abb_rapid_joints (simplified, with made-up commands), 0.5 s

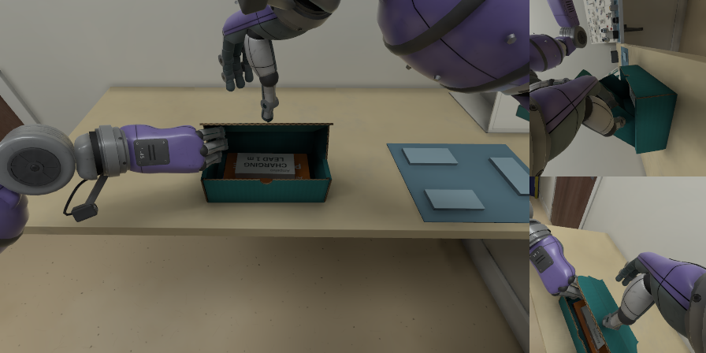R joints 120 27 -61 110 65 -85 41, 536 20 957, 7 5 -100, 81 58 9, 69, tips 15 5 125, 21 89 126, 4 89 125, -13 90 121. L joints 68 57 -36 122 86 -34 -84, 543 93 855, 82 -31 -49, 27 95 -16, 0, tips 18 -43 122, 20 -56 124, 4 -56 124, -13 -62 123. Torso joints 262. Base. Head 0 47. Camera 208 0 1143, 68 0 -73, 0 -100 0
T_ROB_R: MoveAbsJ [120.2,27.3,-61.1,110.2,64.5,-85.4,41.0], v10, fine, tool0;
T_ROB_R: g_MoveTo 69.2;
T_ROB_R: Set_thumb [14.9,5.0,124.6];
T_ROB_R: Set_index [21.0,89.4,125.7];
T_ROB_R: Set_middle [3.7,89.0,125.5];
T_ROB_R: Set_ring [-12.5,89.9,121.4];
T_ROB_L: MoveAbsJ [68.0,56.8,-35.9,122.1,86.0,-33.7,-84.0], v10, fine, tool0;
T_ROB_L: g_MoveTo 0.0;
T_ROB_L: Set_thumb [17.7,-43.2,121.6];
T_ROB_L: Set_index [20.0,-56.0,124.1];
T_ROB_L: Set_middle [3.7,-56.1,123.9];
T_ROB_L: Set_ring [-13.1,-61.6,123.3];
Set_torso [262.0];
Set_base [0.0,0.0,0.0];
Set_head [-0.1,47.1];

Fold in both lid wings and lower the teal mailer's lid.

T_ROB_R: MoveAbsJ [120.1,27.4,-61.1,110.4,64.5,-85.5,41.2], v10, fine, tool0;
T_ROB_R: g_MoveTo 70.2;
T_ROB_R: Set_thumb [14.9,4.0,124.6];
T_ROB_R: Set_index [21.1,89.6,125.7];
T_ROB_R: Set_middle [3.7,89.5,125.5];
T_ROB_R: Set_ring [-12.5,90.1,121.4];
T_ROB_L: MoveAbsJ [67.5,59.2,-34.8,125.3,86.3,-34.2,-80.4], v30, fine, tool0;
T_ROB_L: Set_thumb [15.8,-42.4,121.8];
T_ROB_L: Set_index [19.0,-56.7,124.3];
T_ROB_L: Set_middle [4.5,-56.9,124.0];
T_ROB_L: Set_ring [-13.1,-62.8,123.3];
